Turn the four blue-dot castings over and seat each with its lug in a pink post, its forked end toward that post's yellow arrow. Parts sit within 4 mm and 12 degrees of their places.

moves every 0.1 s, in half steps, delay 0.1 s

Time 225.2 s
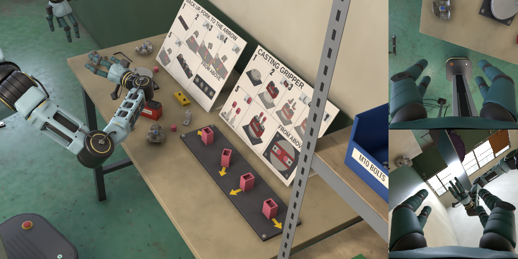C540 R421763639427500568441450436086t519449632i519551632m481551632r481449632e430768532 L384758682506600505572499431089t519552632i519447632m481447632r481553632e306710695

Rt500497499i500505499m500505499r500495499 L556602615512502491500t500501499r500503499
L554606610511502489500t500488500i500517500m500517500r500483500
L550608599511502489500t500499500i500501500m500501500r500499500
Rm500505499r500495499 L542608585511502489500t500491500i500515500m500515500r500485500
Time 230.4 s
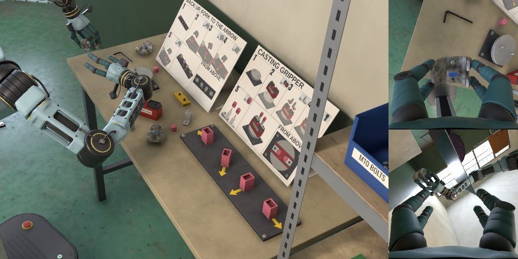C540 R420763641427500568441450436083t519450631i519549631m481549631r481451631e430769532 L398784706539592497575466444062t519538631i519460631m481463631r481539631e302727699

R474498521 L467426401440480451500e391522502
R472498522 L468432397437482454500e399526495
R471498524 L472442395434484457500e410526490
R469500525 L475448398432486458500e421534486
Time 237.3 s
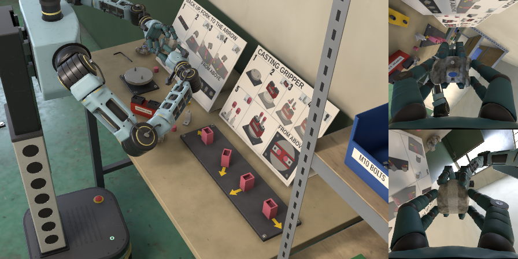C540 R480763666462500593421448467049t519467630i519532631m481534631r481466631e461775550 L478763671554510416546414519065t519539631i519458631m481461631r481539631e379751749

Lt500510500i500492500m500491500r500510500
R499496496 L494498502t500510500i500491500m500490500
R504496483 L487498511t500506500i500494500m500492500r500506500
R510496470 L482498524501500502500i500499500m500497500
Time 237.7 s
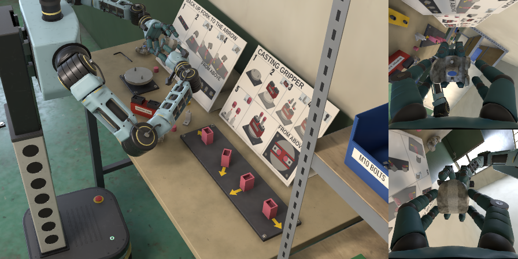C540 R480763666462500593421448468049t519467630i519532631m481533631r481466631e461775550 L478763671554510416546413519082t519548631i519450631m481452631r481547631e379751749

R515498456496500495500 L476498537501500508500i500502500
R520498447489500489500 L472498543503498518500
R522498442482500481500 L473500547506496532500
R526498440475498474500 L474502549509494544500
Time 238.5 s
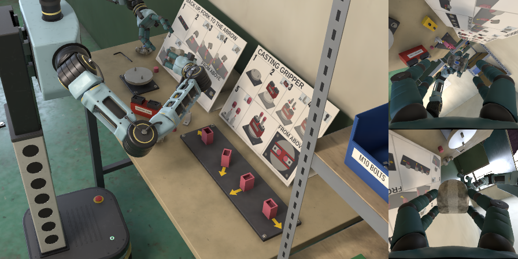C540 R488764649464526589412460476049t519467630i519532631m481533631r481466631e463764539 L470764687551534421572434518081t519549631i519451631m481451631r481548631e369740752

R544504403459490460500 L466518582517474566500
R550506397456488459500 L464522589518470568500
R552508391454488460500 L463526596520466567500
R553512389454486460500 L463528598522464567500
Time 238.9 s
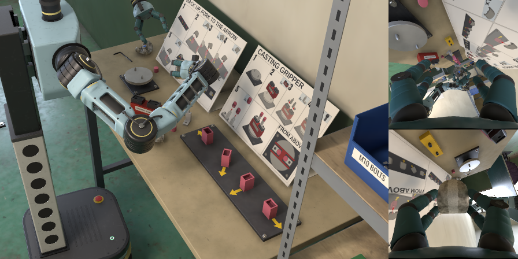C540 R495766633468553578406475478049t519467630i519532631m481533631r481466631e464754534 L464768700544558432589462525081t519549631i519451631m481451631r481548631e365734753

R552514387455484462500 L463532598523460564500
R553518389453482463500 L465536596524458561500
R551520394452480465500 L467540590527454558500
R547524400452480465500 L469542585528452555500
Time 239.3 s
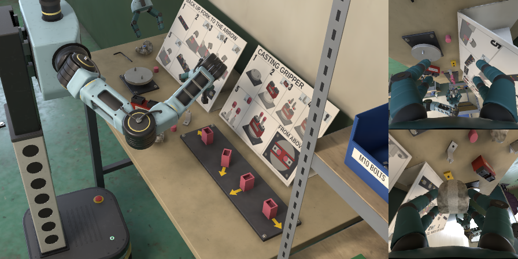C540 R505769614476577559404490475049t519467630i519532631m481533631r481466631e464747531 L459774717533579449590491543081t519549631i519451631m481451631r481548631e364732753

R542528410450478466500 L472544576531450552500
R537530419451478468500 L475546568532448550500
R531534432450476470500 L478546558535448546500
R527536442450476472500 L482548548538446541500e541496501
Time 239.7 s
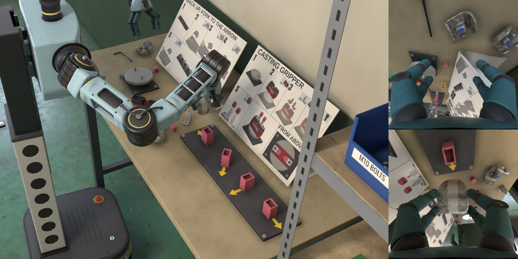C540 R512775599487593533406499465049t519467630i519532631m481533631r481466631e465744530 L454782730519594471574506567081t519549631i519451631m481451631r481548631e366732753

R520538458452478476500 L486548536537450535500e548496501
R514540469458480480500 L489548526535454529500
R509544479468486485500 L492550518528466521500
R505544485479490489500 L495548510518476514500
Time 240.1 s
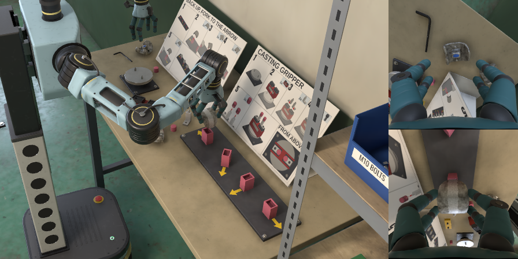C540 R516782592497600507411500454049t519467630i519532631m481533631r481466631e467744532 L452790737504600493551504586081t519549631i519451631m481451631r481548631e372731753

R501544491 L496546506512486508500
R499538496 L496540501
R497524499 L496528500
hold
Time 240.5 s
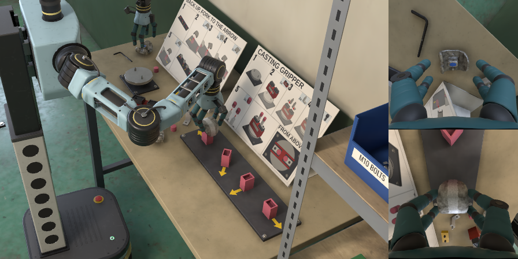C540 R517790590500600500413500451049t519467630i519532631m481533631r481466631e467746533 L451798738499600500544500590081t519549631i519451631m481451631r481548631e376733752

hold
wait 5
R496494501
hold
hold
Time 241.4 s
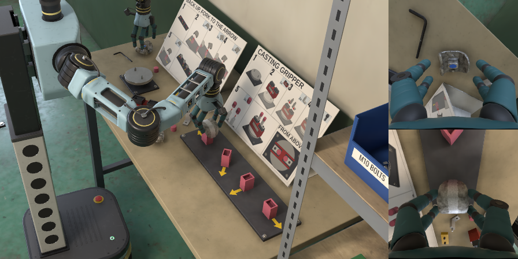C540 R517790590500600500413500451049t519467630i519532631m481533631r481466631e467746533 L451798738500600500544500590081t519549631i519451631m481451631r481548631e376733752

hold
hold
R497500499 L498502501
R497504499 L498506501499498498500
R497508499501500502500 L496510500499496498500
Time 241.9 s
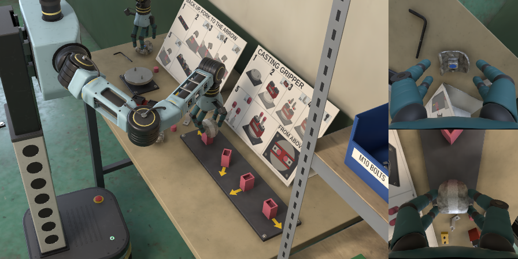C540 R517790590500600500413500451049t519467630i519532631m481533631r481466631e467746533 L451799738500600500544500590081t519549631i519451631m481451631r481548631e376734752

R497510499 L496512500
R496510500 L496514500
R496508500 L497514499
R496508500 L497514499
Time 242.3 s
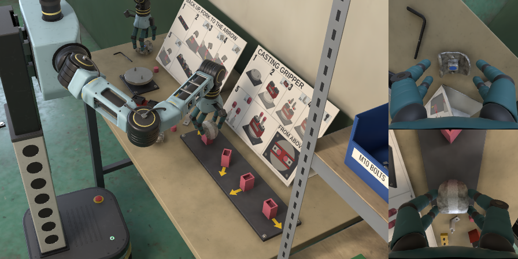C540 R516792590499600501413499451049t519467630i519532631m481533631r481466631e466746533 L451801738500600500542500591081t519549631i519451631m481451631r481548631e376734752

R498508501502500499500 L497514499
R498508501 L497514499
R497508499 L497514499
R497506499 L497514499
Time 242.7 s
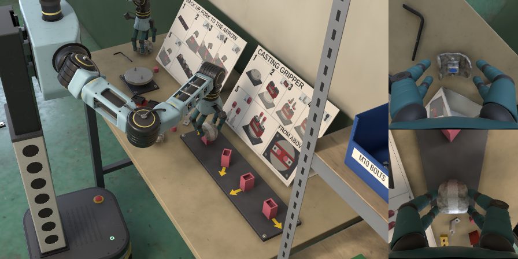C540 R516794590499600501413500451049t519467630i519532631m481533631r481466631e466747533 L451804738500600500542500591081t519549631i519451631m481451631r481548631e376735752

R497506499 L498514501
R497506499 L498514501
R496508500 L498514501
hold
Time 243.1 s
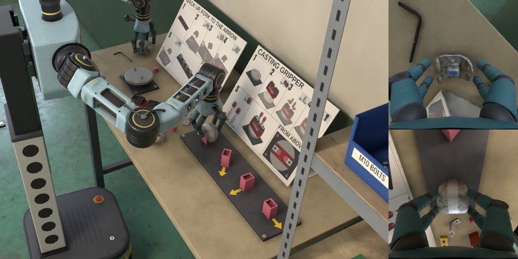C540 R516795590499600501413500451049t519467630i519532631m481533631r481466631e466747533 L451806738500600500542500591081t519549631i519451631m481451631r481548631e377736752

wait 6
L499498498
hold
hold
R497504499t500512498i500481496m500481496r500519496 L499500498500498500500t500494500i500505500m500505500r500496500
R497500499t500501500i500499500m500501500r500501500 L499502498501496502500
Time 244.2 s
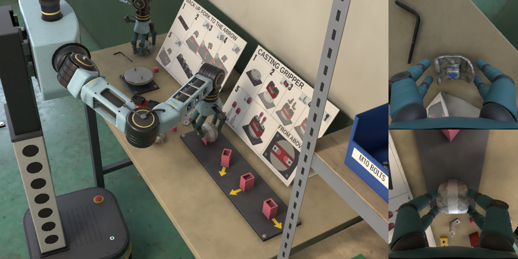C540 R516795590500600501413500451049t519467630i519532631m481533631r481466631e466747533 L451807738500600500542500591081t519549631i519451631m481451631r481548631e377736752

R497496499t500498500i500502500m500502500r500498500 L499504498t500494500i500505500r500496500
R497494499t500496500i500504500m500504500r500496500 L499504498501496502500t500494500i500505500m500505500r500495500
Rt500490500i500511500m500510500r500490500 Lt500494500i500505500m500505500r500495500
Rt500484500i500519499m500516500r500484500 Lt500495500i500505500m500505500
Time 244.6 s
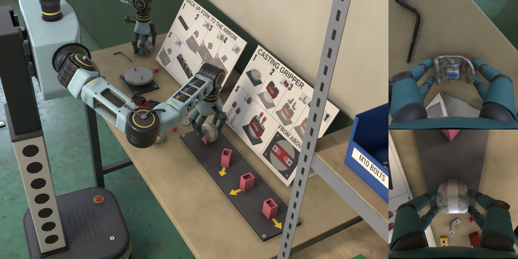C540 R516795590499600501413500451054t519464630i519535631m481536631r481463631e466747533 L451807738499600500541500591069t519542631i519457631m481456631r481544631e378736752

Rt500488501i500514500m500512500r500489500 Lt500500501i500505500m500505500r500495500
Rt500494500i500507500 Li500500501m500500499r500495500
Rm500502500r500499500 Li500499500m500499500r500495500
Lt500494500i500508500m500508500r500493500
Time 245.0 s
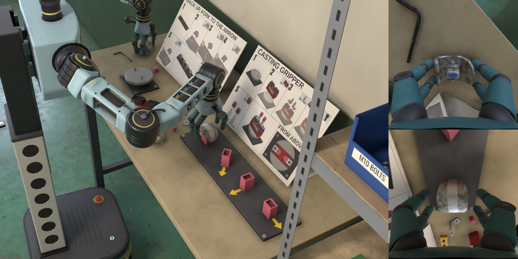C540 R516795590499600501413500451083t519450631i519550631m481550631r481450631e466747532 L451808738499600500540500592066t519541632i519458631m481458631r481540631e378736752

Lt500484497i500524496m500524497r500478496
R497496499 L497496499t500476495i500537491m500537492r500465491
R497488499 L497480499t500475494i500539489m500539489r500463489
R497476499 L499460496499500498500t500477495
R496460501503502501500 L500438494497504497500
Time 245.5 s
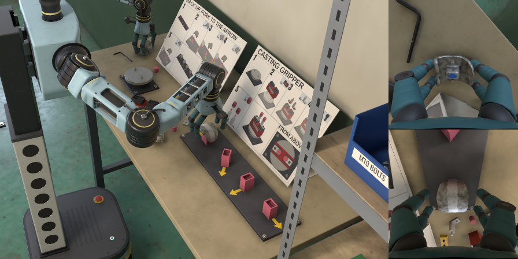C540 R516794590499600501413500451083t519450631i519550631m481550631r481450631e466747532 L451807738499600500540501592060t519536631i519461631m481460631r481536631e378736752

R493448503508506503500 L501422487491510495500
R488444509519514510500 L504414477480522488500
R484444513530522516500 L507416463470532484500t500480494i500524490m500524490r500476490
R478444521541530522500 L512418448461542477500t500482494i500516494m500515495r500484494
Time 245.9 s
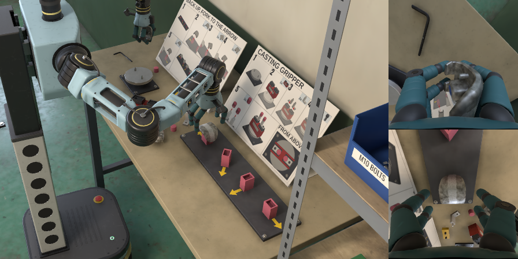C540 R515787591497600505412500453083t519450631i519550631m481550631r481450631e466745532 L452796736502600495545503589009t519517627i519491624m481491624r481509624e375734753

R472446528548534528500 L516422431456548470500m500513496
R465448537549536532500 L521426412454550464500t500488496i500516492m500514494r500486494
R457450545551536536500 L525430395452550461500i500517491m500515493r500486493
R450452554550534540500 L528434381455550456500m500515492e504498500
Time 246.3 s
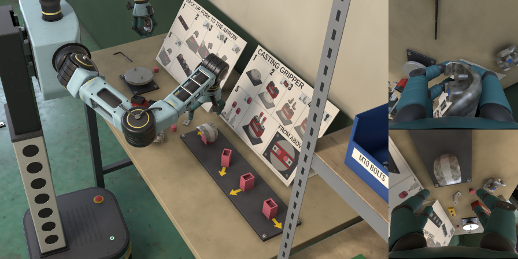C540 R511778596487594530405497470083t519450631i519550631m481550631r481450631e464744529 L454784725512595471566514573002t519510626i519493626m481493626r481505625e372732753

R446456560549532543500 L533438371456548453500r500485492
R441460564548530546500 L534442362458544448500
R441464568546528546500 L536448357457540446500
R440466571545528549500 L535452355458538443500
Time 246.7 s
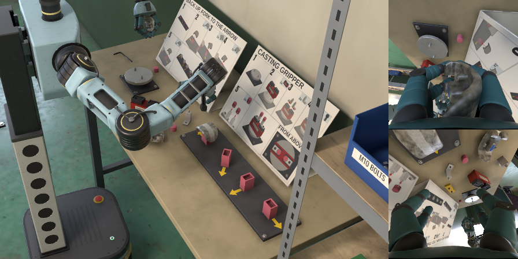C540 R503771607476578557403481485083t519450631i519550631m481550631r481450631e460743525 L460774705523580445587509549001t519510627i519493626m481494626r481505626e373733753

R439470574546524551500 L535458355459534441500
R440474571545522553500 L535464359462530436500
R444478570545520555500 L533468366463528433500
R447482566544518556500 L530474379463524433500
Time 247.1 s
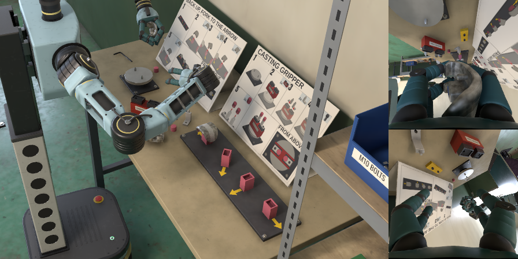C540 R493765619467553578410458491083t519450631i519550631m481550631r481450631e457744523 L467766681531557424595489530001t519510627i519493626m481494626r481505626e379737752

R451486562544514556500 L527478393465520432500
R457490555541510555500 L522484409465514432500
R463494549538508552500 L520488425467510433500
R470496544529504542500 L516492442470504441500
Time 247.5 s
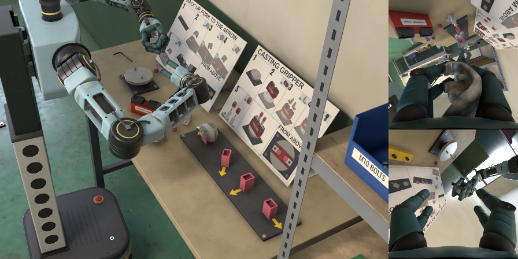C540 R485762630462522590426435485083t519450631i519550631m481550631r481450631e455749523 L472762662535528411588459522000t519509627i519493626m481494626r481505626e385748749

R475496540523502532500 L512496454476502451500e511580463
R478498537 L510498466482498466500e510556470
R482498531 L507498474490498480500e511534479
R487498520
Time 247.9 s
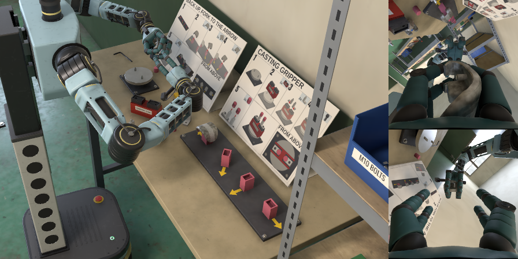C540 R481761637462501592440424476083t519450631i519550631m481550631r481450631e455757526 L474761653537504407574439527000t519509626i519493626m481494626r481505626e388761743

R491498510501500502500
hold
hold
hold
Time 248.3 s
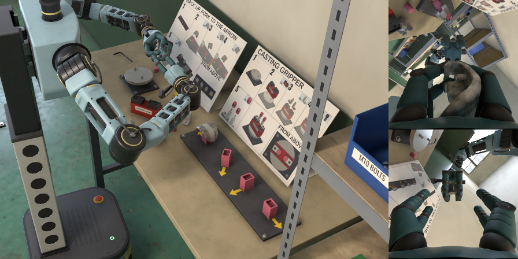C540 R480760639462499592441423475083t519450631i519550631m481550631r481450631e455758527 L475761651538500408571436530000t519508626i519493626m481494626r481505626e388764741

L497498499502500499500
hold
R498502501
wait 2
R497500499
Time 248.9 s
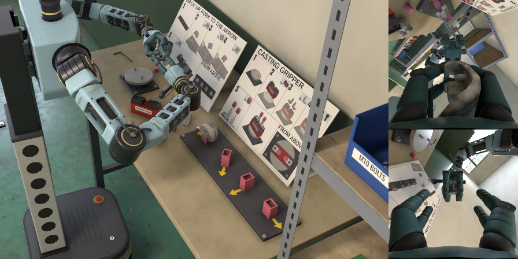C540 R480761639462499592441423475083t519450631i519550631m481550631r481450631e455758527 L475761651538500408571436529000t519508626i519493626m481494626r481505626e389764741

Lt500491495r500485491
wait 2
L492498512
L487500527
L481502540504500505500
L478502547507500512500
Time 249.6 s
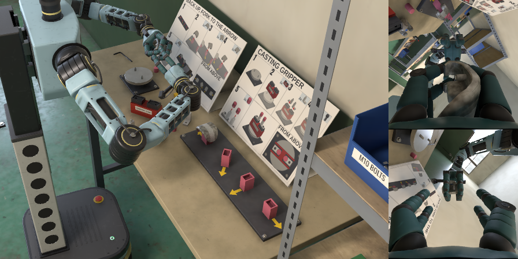C540 R480761639462499592441423475083t519450631i519550631m481550631r481450631e455758527 L475761653538500408571436529000t519508626i519493626m481494626r481505626e387763742

L476502553514500525500
L475504557520498535500
L473508562527496547500
L470512572532492554500
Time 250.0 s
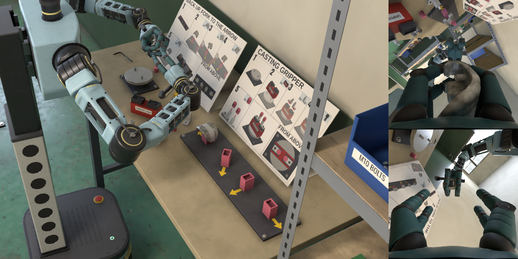C540 R480761639462499592441423475083t519450631i519550631m481550631r481450631e455758527 L471762661538510408578443526000t519508626i519493626m481494626r481505626e382757746

L465516580535488557500
L462520590536484559500
L461524597538482558500
L459528602538480558500
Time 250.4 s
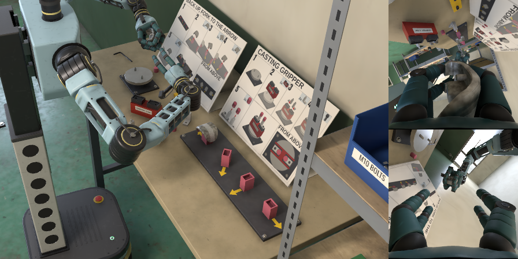C540 R480761639462499592441423475083t519450631i519550631m481550631r481450631e455758527 L466765673536537414591465523000t519508626i519493626m481494626r481505626e376744751

L458534607539476556500
L456538607541474555500
L456540607542470552500
L456542607541468550500
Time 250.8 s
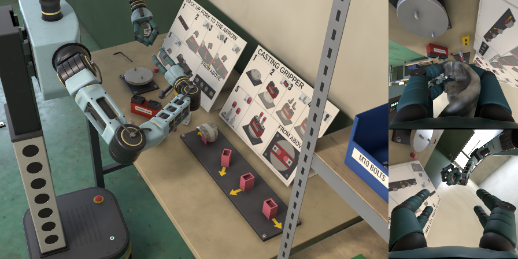C540 R480761639462499592441423475083t519450631i519550631m481550631r481450631e455758527 L459771691530564429595489530000t519508626i519493626m481494626r481505626e370737753

L457546603542466548500
L460548600544464545500
L463552592547462542500
L465552587548460539500
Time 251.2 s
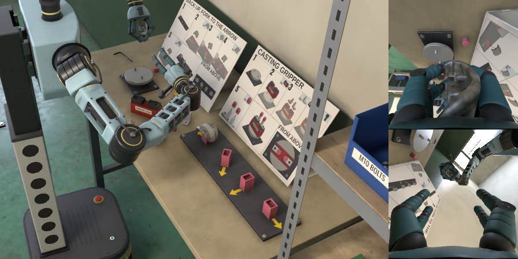C540 R480761639462499592441423475083t519450631i519550631m481550631r481450631e455758527 L452780708521584450588506546000t519508626i519493626m481494626r481505626e366734753

L469554574549458537500r500484490
L472554565547458533500
L477554552546462529500
L482552542542466524500
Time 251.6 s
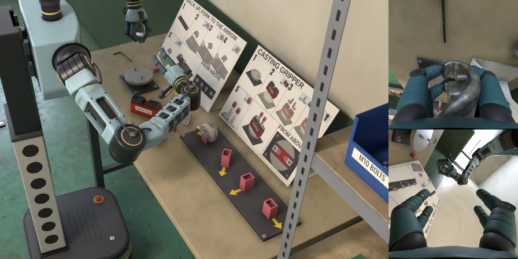C540 R480761639462499592441423475083t519450631i519550631m481550631r481450631e455758527 L447789722510597476574509567000t519508626i519493626m481494626r481505626e367735753

L486554531534472517500
L490556523526480511500e523508499
L491556516
L493554509
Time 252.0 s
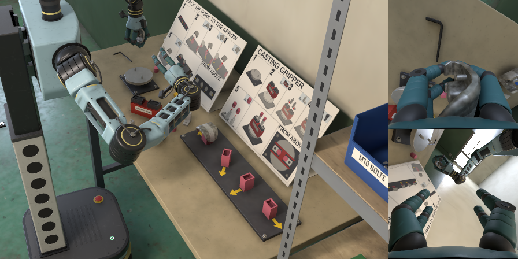C540 R480761639462499592441423475083t519450631i519550631m481550631r481450631e455758527 L445799728501600496560502580000t519508626i519493626m481494626r481505626e371736753

L495548504504498500500
L496538501
L497524499
L497510499
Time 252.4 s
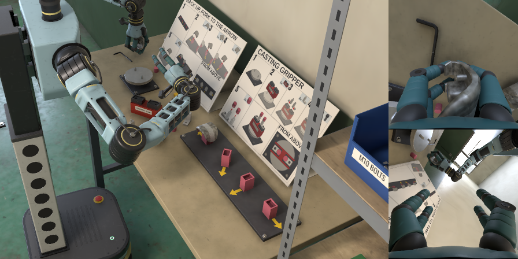C540 R480761639462499592441423475083t519450631i519550631m481550631r481450631e455758527 L444807730500600500559500581000t519508626i519493626m481494626r481505626e372738752

hold
hold
hold
L500498500t500496498i500509496m500508496r500492495
L501498502t500501500i500501500m500501500r500501500
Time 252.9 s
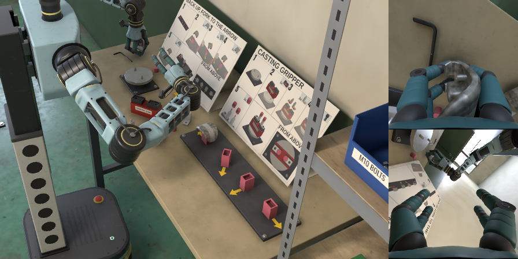C540 R480761639462499592441423475083t519450631i519550631m481550631r481450631e455758527 L444809730500600500559500581000t519508626i519493626m481494626r481505626e372739752

L501498504t500502500i500498500m500498500r500502500
L502498506t500503500i500496500m500496500r500503500
L502496506t500511502i500488501m500486502r500513502
L504496505t500530504i500470503m500469503r500533504
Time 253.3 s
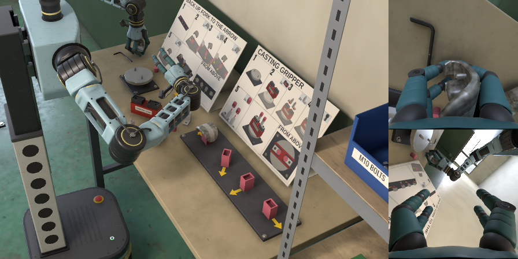C540 R480761639462499592441423475083t519450631i519550631m481550631r481450631e455758527 L444809731500600500559500581008t519512627i519488627m481490627r481509626e373739752

L504496505t500545502i500453501m500451501r500551502
L504496505t500545497i500452497m500451496r500552496
L501498504t500526497i500474498m500473498r500541492
L501500504i500496500m500496500r500516496
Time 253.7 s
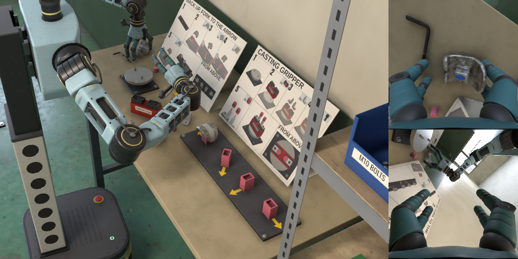C540 R480761639462499592441423475083t519450631i519550631m481550631r481450631e455758527 L445809732500600500559500581102t519561629i519442629m481442629r481559629e373739752

L501500504t500499501i500508502m500508503r500493503
L502500506t500495501r500484505
L502498506t500493502r500485504
L502498506t500492502r500491502
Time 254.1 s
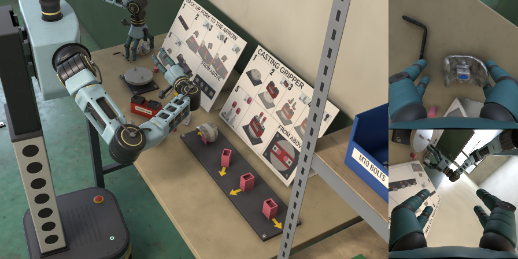C540 R480761639462499592441423475083t519450631i519550631m481550631r481450631e455758527 L446809733500600500559500581101t519563629i519445630m481445631r481560629e373739752

L502498506t500489504i500512502m500511502r500487503
L505498507t500483503i500523501m500523501r500478502
L505498507t500483502i500525500m500525500r500476501
L506500509t500491501i500513500m500512500r500487501
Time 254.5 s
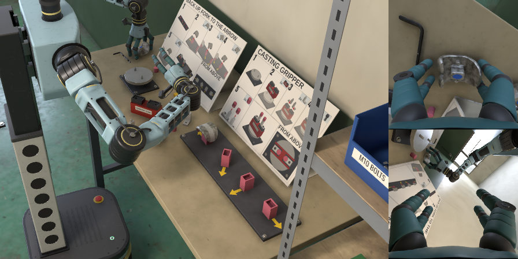C540 R480761639462499592441423475083t519450631i519550631m481550631r481450631e455758527 L447809734500600500559500581072t519548632i519460632m481459633r481544632e374739752

L506500509t500492498i500508498m500509498r500491498
L506498510t500496499i500504499m500505499r500495499
L506498510t500499499i500501499m500502499r500498499
L506498510t500501500i500500499m500501499r500501500
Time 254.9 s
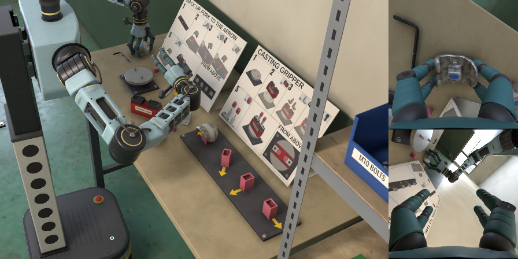C540 R480761639462499592441423475083t519450631i519550631m481550631r481450631e455758527 L448809736500600500558500581062t519541631i519463631m481461632r481538631e375739752

L506498509t500502500i500499500m500500499r500502500
L506498509i500498500m500499500r500503500
L506498509t500502500i500498500m500499500r500503500
L506498510i500498500m500499500r500503500
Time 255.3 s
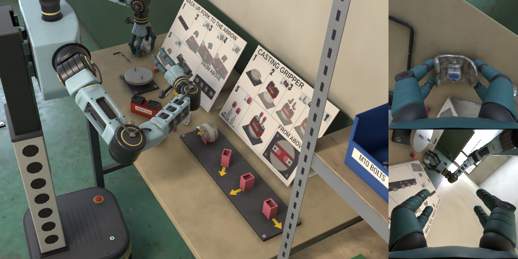C540 R480761639462499592441423475083t519450631i519550631m481550631r481450631e455758527 L449809737500600500559500581067t519544631i519461631m481459631r481541631e376739752

L506498509t500509500i500485500m500487500r500512500
L506498509i500482499m500484499
L503498507i500486499
L503498507i500496499m500495499
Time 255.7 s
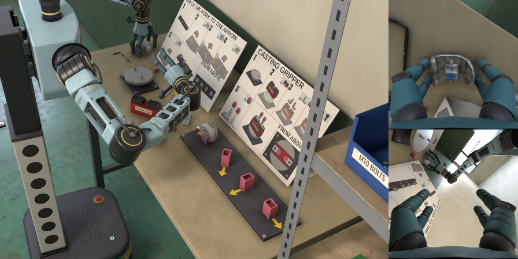C540 R480761639462499592441423475083t519450631i519550631m481550631r481450631e455758527 L450809739500600500559500581087t519551631i519448631m481448631r481550632e376739752

Li500501500m500501500
hold
Lt500501500
hold
hold
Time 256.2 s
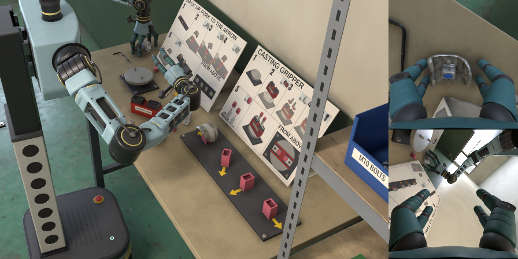C540 R480761639462499592441423475083t519450631i519550631m481550631r481450631e455758527 L451809740500600500559500581090t519553631i519446631m481447631r481553632e377739752

L492496497499502498500t500496499i500506500m500505500r500497499
L489490494497504499500
L486488493t500496500i500506500m500505500r500496500
L486488493500504500500t500494500i500506500m500505500r500495500
Lt500494500i500506500m500505500r500494500
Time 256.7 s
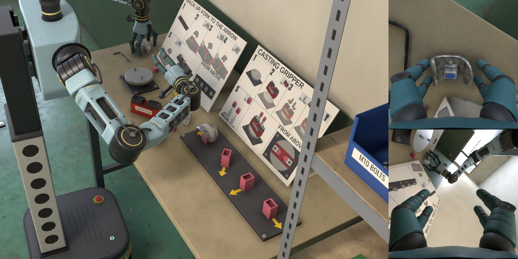C540 R480761639462499592441423475083t519450631i519550631m481550631r481450631e455758527 L450808739500600500560500580081t519549631i519452631m481451631r481550631e375739752

L495496498500502500500t500495500i500506500m500505500
Lt500494500i500506500m500505500r500495500
Lt500494500i500506500m500505500r500495500
Lt500495500i500505500m500505500r500495500
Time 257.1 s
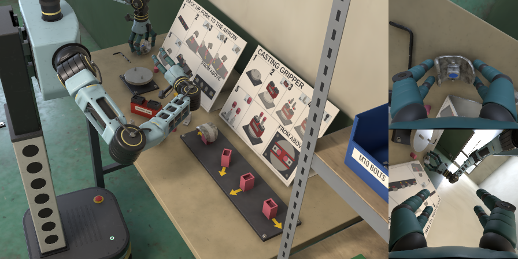C540 R480761639462499592441423475083t519450631i519550631m481550631r481450631e455758527 L449807739500600500561500579068t519542631i519458631m481456631r481544631e374738752

Lt500500501i500501500m500505500r500495500
Lm500501500r500495500
Lt500495500i500507500m500507500r500493500
Lt500484497i500522497m500521497r500479497
Lt500475495i500535492m500535492r500466492
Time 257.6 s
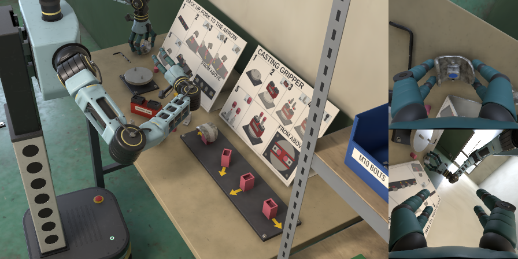C540 R480761639462499592441423475083t519450631i519550631m481550631r481450631e455758527 L449807739500600499561500579064t519540631i519460631m481460631r481540631e374738752

Lt500474494i500539489m500539489r500463489
L497494499t500476495i500540489r500464490
L497478497m500539489
L499458496
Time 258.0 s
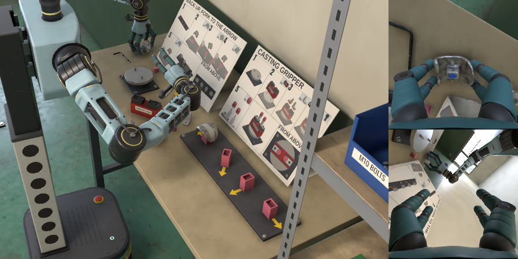C540 R480761639462499592441423475083t519450631i519550631m481550631r481450631e455758527 L449807739500600499561500579060t519537631i519461631m481460631r481537631e374738752

L501436491495504498500
L503418486490510495500
L506410472476520488500
L509410458465532482500
